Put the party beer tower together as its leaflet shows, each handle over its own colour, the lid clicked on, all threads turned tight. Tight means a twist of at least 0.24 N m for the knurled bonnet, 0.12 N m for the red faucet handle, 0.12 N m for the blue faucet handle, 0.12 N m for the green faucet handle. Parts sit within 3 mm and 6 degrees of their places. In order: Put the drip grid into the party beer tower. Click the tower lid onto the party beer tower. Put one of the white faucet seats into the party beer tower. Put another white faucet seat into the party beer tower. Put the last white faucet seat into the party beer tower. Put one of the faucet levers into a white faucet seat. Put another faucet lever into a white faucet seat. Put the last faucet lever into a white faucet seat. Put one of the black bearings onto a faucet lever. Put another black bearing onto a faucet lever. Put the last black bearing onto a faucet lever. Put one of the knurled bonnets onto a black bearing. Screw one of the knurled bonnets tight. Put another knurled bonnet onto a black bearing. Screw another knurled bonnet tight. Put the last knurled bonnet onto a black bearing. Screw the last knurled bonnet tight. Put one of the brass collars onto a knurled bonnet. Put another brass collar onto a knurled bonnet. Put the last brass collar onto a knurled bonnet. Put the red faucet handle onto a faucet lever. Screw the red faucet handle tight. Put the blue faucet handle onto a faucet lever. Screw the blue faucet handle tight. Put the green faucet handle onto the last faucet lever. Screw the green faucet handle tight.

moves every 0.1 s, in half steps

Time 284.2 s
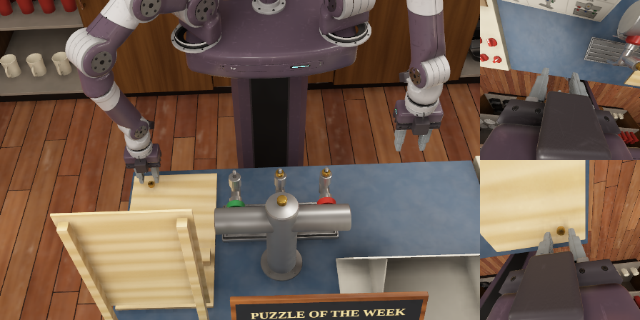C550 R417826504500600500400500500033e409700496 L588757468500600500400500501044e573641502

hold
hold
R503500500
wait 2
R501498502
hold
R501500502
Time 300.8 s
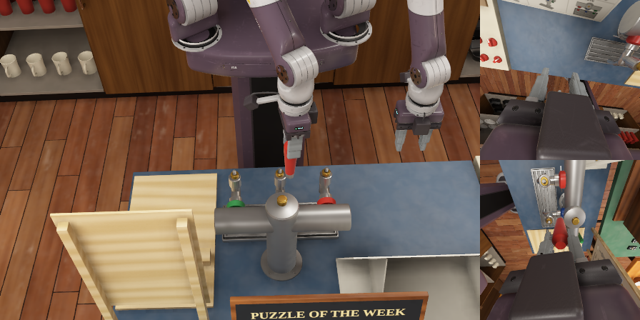C550 R520736452499600500518500402030e489639500 L588757468500600500400500501044e573641502

R599494542500452497500
R591502538502454499500
R569508530502464499500
R546510520500476497500
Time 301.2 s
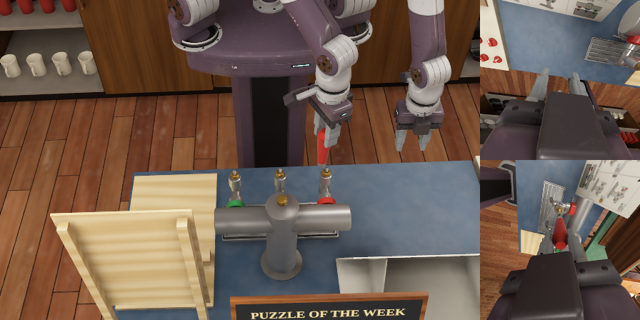C550 R538737459499600500546501411030e498642502 L588757468500600500400500501044e573641502

R521508511500488497500
R506502505499496498500
hold
hold
hold
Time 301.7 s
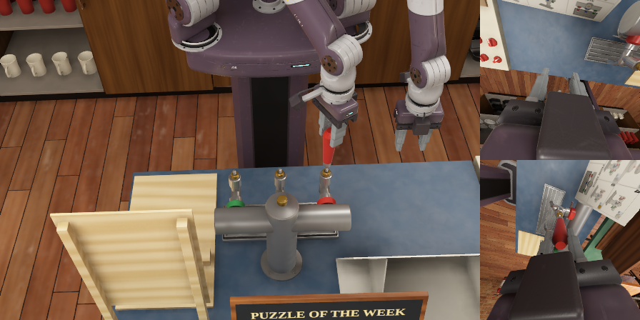C550 R540738460500600500549500413030e500643503 L588757468500600500400500501044e573641502

hold
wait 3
R495498504
hold
hold
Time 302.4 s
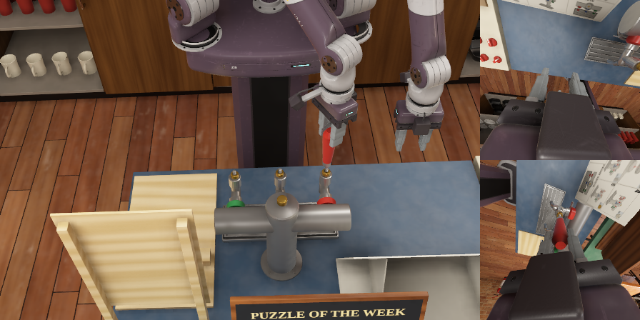C550 R540738460500600500549500413030e500643503 L588757468500600500400500501044e573641502

hold
R497500502
R498504504
R498508504
R498508504
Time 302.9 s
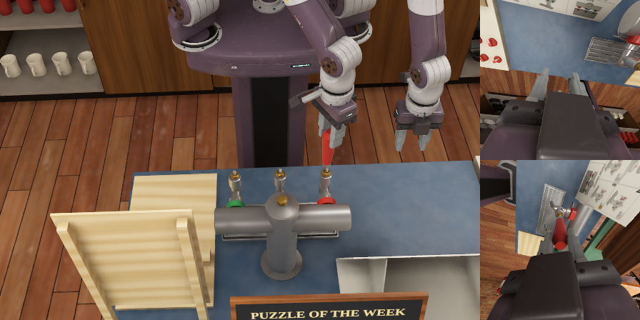C550 R540739460500600500549500413030e500643503 L588757468500600500400500501044e573641502

R497508502
R497508502
R498508501
R500508503
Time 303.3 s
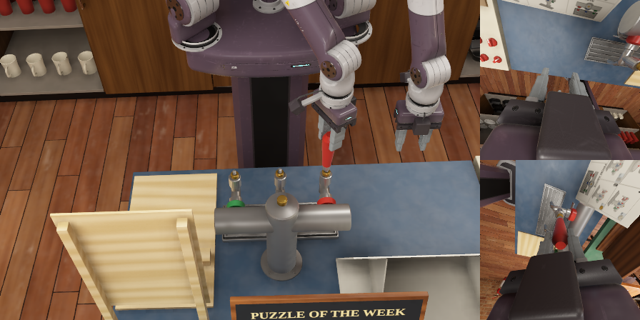C550 R540741460500600500549500413030e501644502 L588757468500600500400500501044e573641502

R498508504
R497508502
R497506502
R497498502
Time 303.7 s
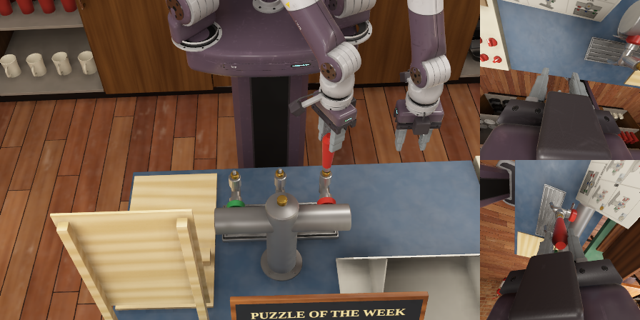C550 R540742460500600499549500413030e501645502 L588757468500600500400500501044e573641502

hold
hold
hold
hold
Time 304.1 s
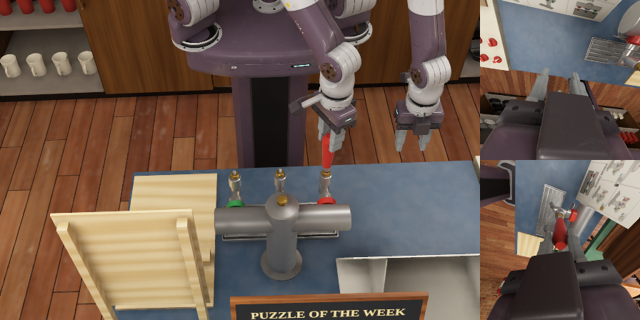C550 R540742460500600500549500413030e501645502 L588757468500600500400500501044e573641502

hold
R498498501500546500500
R498498501500594500500
R498498501498610501500
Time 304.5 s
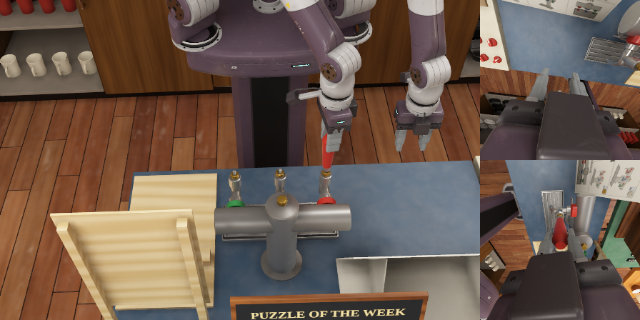C550 R540742460500600500506500400030e501645502 L588757468500600500400500501044e573641502

R498498501498612501500
R498498501497612500500
R497498500497612500500
R497498500497610500500
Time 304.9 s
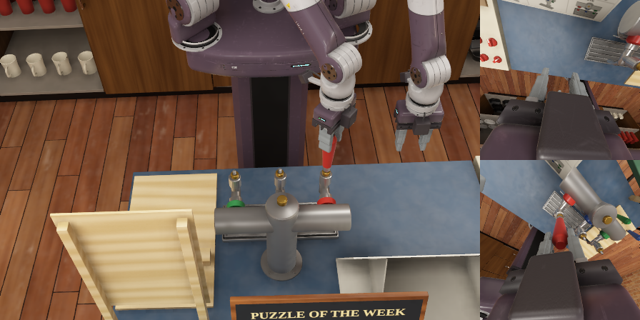C550 R540742460500600500429500429030e501645501 L588757468500600500400500501044e573641502

R497498500497612500500
R496498501497612500500
R496498501497612500500
R496498501498614501500
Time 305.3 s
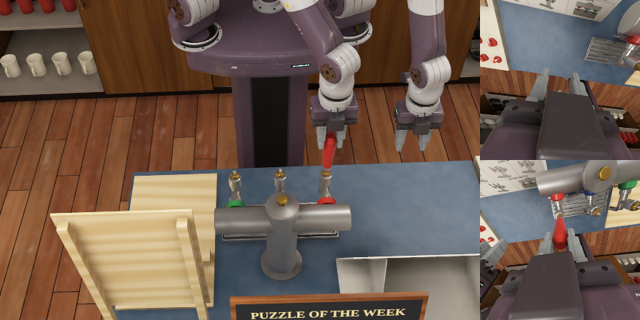C550 R540742460500600500400500507030e501645501 L588757468500600500400500501044e573641502

R497498502498612501500
R497498502498612501500
R497498502498612501500
R497498502497612500500
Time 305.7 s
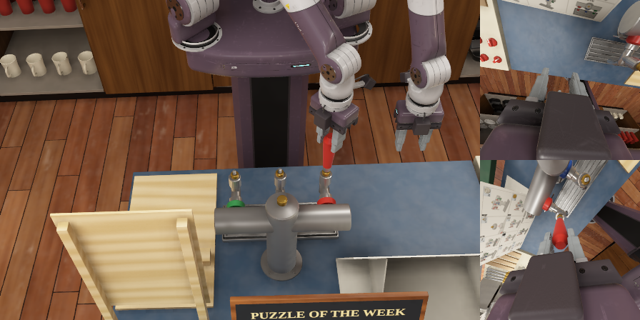C550 R539742460500600500440500580030e501645501 L588757468500600500400500501044e573641502

R495498504497612500500
R497498502497612500500
R497498502497612500500
R498498501497612500500
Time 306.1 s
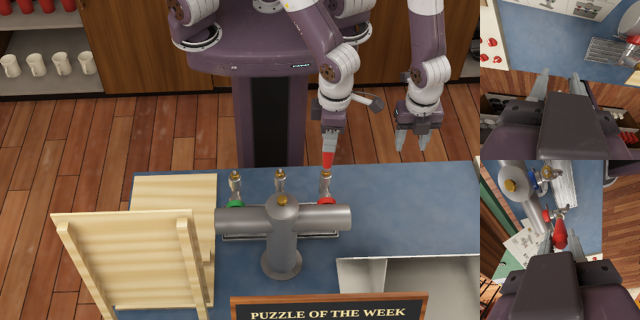C550 R539742460500600500520500598030e501645501 L588757468500600500400500501044e573641502

R498498501497604500500
R498498501497566500500
R497498502498526501512
R497498502498506501500
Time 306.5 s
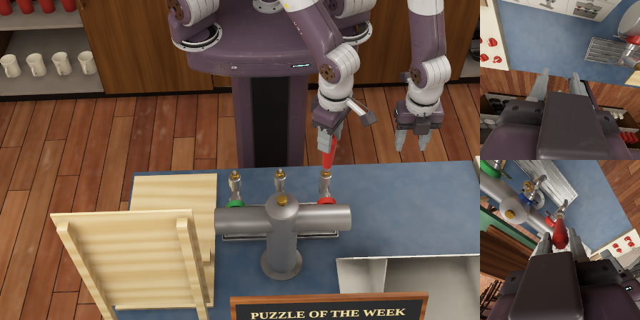C550 R539742460500600501558500582042e501645501 L588757468500600500400500501044e573641502

hold
hold
R498498501500492500500
R498498501500452500500
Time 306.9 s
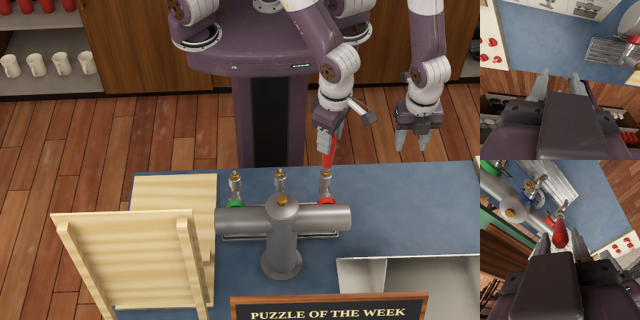C550 R539742460500600500552500586042e501645502 L588757468500600500400500501044e573641502

R497500502500406500500
R497500502500386500500
R498498501502384499500
R498498501502384499500
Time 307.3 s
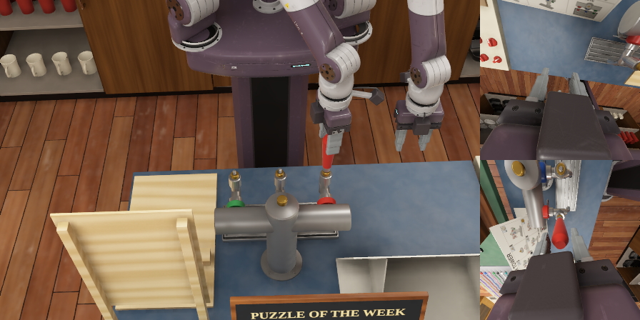C550 R539743460500600500471500596042e501645502 L588757468500600500400500501044e573641502

R497498502502384499500
R498498504501384502500
R500498503501384502500
R498498501502382499500
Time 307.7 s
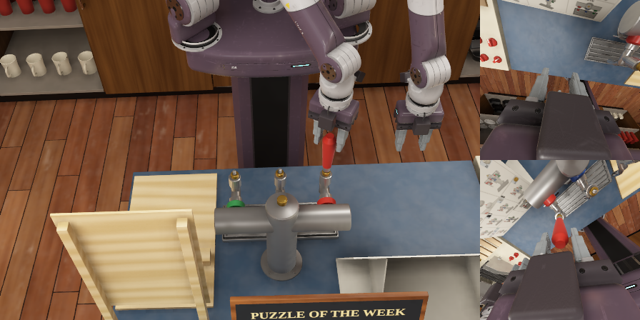C550 R539743460500600500407500538042e501645502 L588757468500600500400500501044e573641502

R497498502502384499500
R497498502500384500500
R498498501501384502500
R498498501503384500500
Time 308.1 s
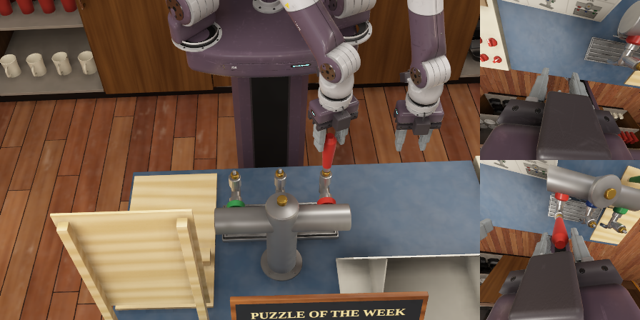C550 R539742460500600500412500452042e501645502 L588757468500600500400500501044e573641502

R498498501502384499500
R497498502500384500500
R498498504500384500500
R498498504501384502500
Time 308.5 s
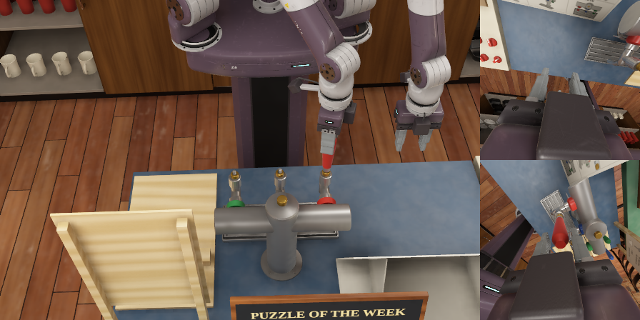C550 R539742460500600500482500402042e501645502 L588757468500600500400500501044e573641502

R497498502501384502500
R498498501502384499500
R498498501502384499500
R497498502500384500500
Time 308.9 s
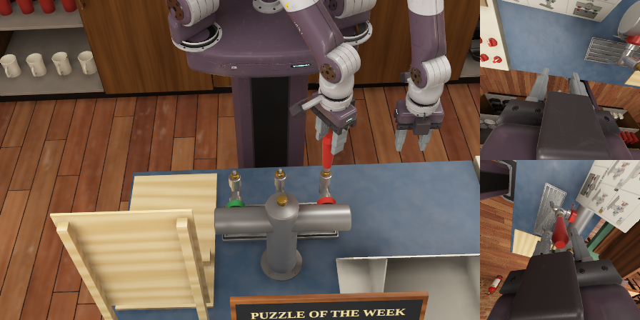C550 R539742460500600500564500423042e501645502 L588757468500600500400500501044e573641502

R497500502500384500500
R497498502500384500500
R498498501502382499500
R500498503503382500500
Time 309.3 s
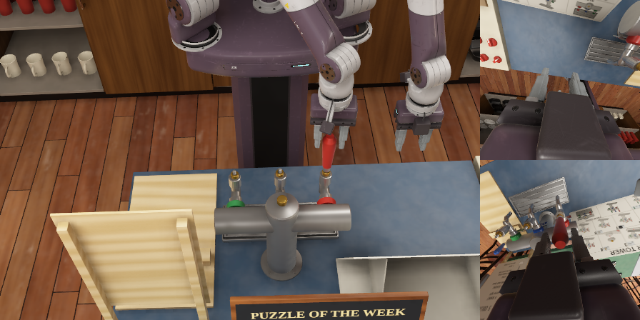C550 R539742460500600500600500501042e501645502 L588757468500600500400500501044e573641502

R498498501500392500500
R498498501500432500500
R497498502500474500460
R497498502500496500460
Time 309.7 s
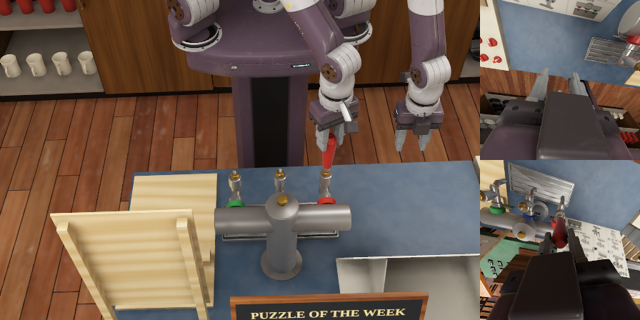C550 R539742460500600500590500543030e501646502 L588757468500600500400500501044e573641502

R497498502500502500469
hold
hold
hold
R497498502500548500500
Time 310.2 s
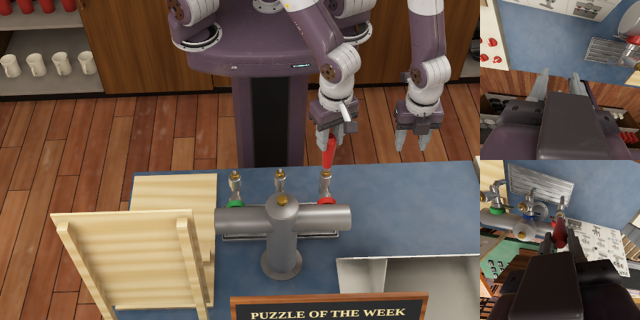C550 R539742460500600500593500538030e501646502 L588757468500600500400500501044e573641502

R497500502497598500500
R498500501497616500500
R500500503498616501500
R500500503500616500500
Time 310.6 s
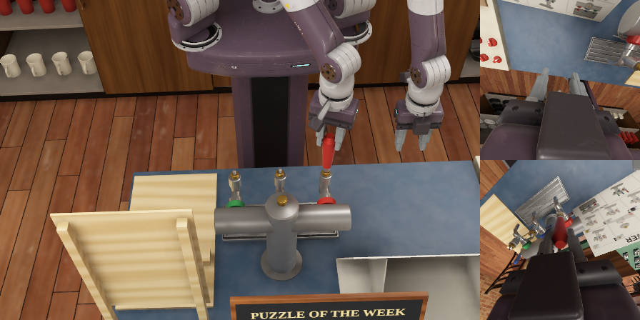C550 R539742460499600500589500454030e501646502 L588757468500600500400500501044e573641502

R498500501499616498500
R497500502497618500500
R498498501497618500500
R498498501497616500500
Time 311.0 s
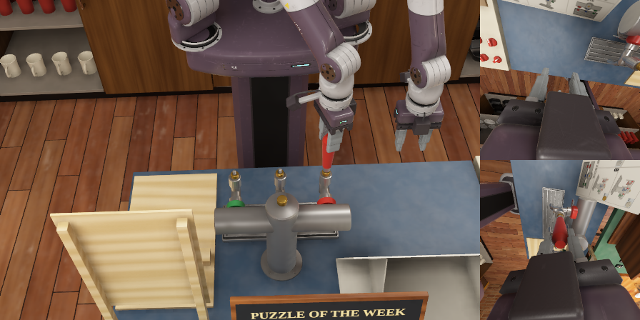C550 R539743460500600500520500402030e501646502 L588757468500600500400500501044e573641502

R498500501497616500500
R498500501497616500500
R497498500497616500500
R497498500497618500500
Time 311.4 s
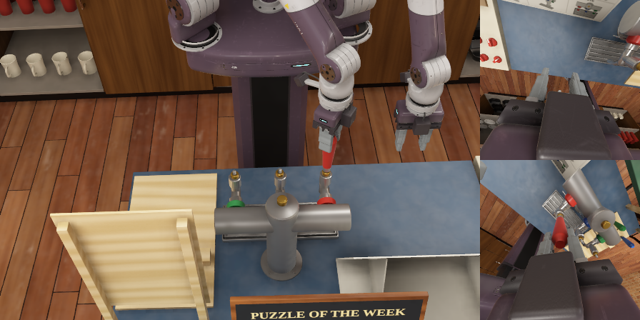C550 R539743460500600501437501422030e501646502 L588757468500600500400500501044e573641502

R497498500496618501500
R498500501497616502500
R497500502498616501500
R497500502498616501500
